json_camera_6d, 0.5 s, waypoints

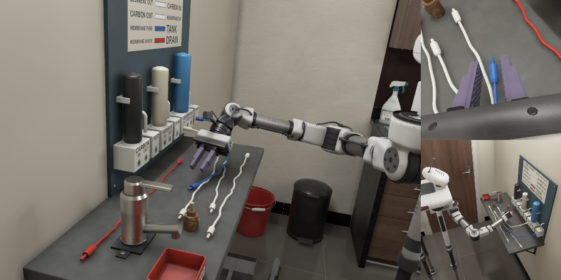R -35 78 1040, -47 73 -50, -85 -23 47, 25. Camera 466, 7 -95 -31
{"arm": {"position": [-0.035, 0.078, 1.040], "rotation": [-0.223, -0.649, -0.727, -0.855, -0.229, 0.466], "gripper": 0.025}}

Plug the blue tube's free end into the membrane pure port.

{"arm": {"position": [-0.051, 0.120, 1.046], "rotation": [-0.257, -0.662, -0.704, -0.818, -0.239, 0.524], "gripper": 0.018}}
